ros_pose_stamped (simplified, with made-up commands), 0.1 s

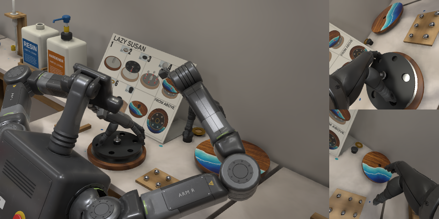R 562 -110 185, 0 0 -100, 100 0 0, 96, tips 15 -12 123, 21 106 124, 4 106 125, -13 107 122, -28 104 102. L 474 146 37, 0 1 -100, -90 43 0, 96, tips 17 25 117, 22 -119 117, 4 -118 119, -12 -113 119, -28 -109 99. Camera -443 -940 890, 64 63 -45, 72 -69 7
right_pose: {position: {x: 0.5615, y: -0.1103, z: 0.1853}, orientation: {x: -0.707, y: -0.707, z: 0.002, w: 0.000}}
right_gripper: {position: 0.0960}
right_thumb: {thumb_x: 0.0149, thumb_y: -0.0120, thumb_z: 0.1231}
right_index: {index_x: 0.0211, index_y: 0.1056, index_z: 0.1242}
right_middle: {middle_x: 0.0040, middle_y: 0.1063, middle_z: 0.1253}
right_ring: {ring_x: -0.0125, ring_y: 0.1067, ring_z: 0.1216}
right_little: {little_x: -0.0281, little_y: 0.1044, little_z: 0.1022}
left_pose: {position: {x: 0.4740, y: 0.1459, z: 0.0366}, orientation: {x: -0.532, y: 0.847, z: 0.002, w: 0.002}}
left_gripper: {position: 0.0960}
left_thumb: {thumb_x: 0.0168, thumb_y: 0.0252, thumb_z: 0.1166}
left_index: {index_x: 0.0219, index_y: -0.1187, index_z: 0.1172}
left_middle: {middle_x: 0.0045, middle_y: -0.1177, middle_z: 0.1185}
left_ring: {ring_x: -0.0120, ring_y: -0.1131, ring_z: 0.1186}
left_little: {little_x: -0.0281, little_y: -0.1090, little_z: 0.0991}

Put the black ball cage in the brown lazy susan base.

right_pose: {position: {x: 0.5615, y: -0.1100, z: 0.1854}, orientation: {x: -0.707, y: -0.707, z: 0.002, w: 0.000}}
left_pose: {position: {x: 0.4739, y: 0.1464, z: 0.0253}, orientation: {x: -0.532, y: 0.847, z: 0.002, w: 0.002}}
left_thumb: {thumb_x: 0.0116, thumb_y: 0.0187, thumb_z: 0.1187}
left_index: {index_x: 0.0197, index_y: -0.0989, index_z: 0.1245}
left_middle: {middle_x: 0.0055, middle_y: -0.1107, middle_z: 0.1199}
left_ring: {ring_x: -0.0108, ring_y: -0.1059, ring_z: 0.1214}
